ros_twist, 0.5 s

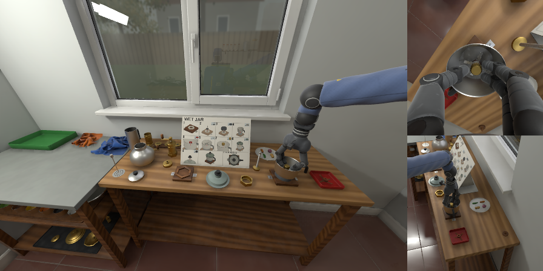R 597 -544 101, -1 0 -100, 91 41 -1, 26, tips 0 -25 176, 15 24 178, -15 24 178. Base. Camera 143 -23 578, 86 -15 -49, -17 -98 0

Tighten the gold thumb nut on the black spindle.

twist: {linear: {x: 0.004, y: -0.003, z: 0.001}, angular: {x: 0.01, y: 0.01, z: 1.82}}
gripper: {position: 0.028}
thumb: {thumb_x: 0.000, thumb_y: -0.002, thumb_z: 0.000}
index: {index_x: 0.000, index_y: 0.000, index_z: 0.000}
middle: {middle_x: 0.000, middle_y: 0.000, middle_z: 0.000}
cmd_vel: {linear: {x: 0.000, y: 0.000}, angular: {z: 0.000}}
